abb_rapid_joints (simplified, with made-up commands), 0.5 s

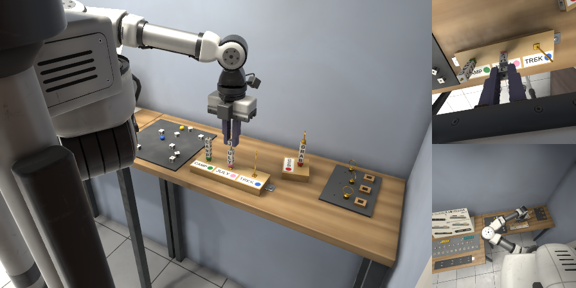R joints -69 106 91 129 78 79 113, 611 27 911, 0 -1 -100, 15 -99 1, 13. Torso joints 616. Base. Camera 50 -386 1323, 66 54 -52, 63 -77 -1
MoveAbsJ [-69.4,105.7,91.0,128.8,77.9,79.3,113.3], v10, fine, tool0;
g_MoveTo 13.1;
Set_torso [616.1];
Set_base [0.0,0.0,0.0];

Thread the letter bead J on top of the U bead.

MoveAbsJ [-68.9,104.7,93.1,129.0,79.9,78.3,112.7], v30, fine, tool0;
g_MoveTo 26.1;
